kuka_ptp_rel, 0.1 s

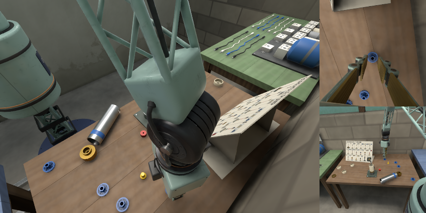R joints 75 62 92 0 26 -53, 251 -814 65, 0 0 -100, -38 -93 0, 34. Torso joints 253. Camera 136 -888 584, 44 50 -74, 75 -67 0

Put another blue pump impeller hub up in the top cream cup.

PTP_REL {A1 -0.03, A2 0.66, A3 -0.37, A4 0.16, A5 -0.20, A6 1.32}
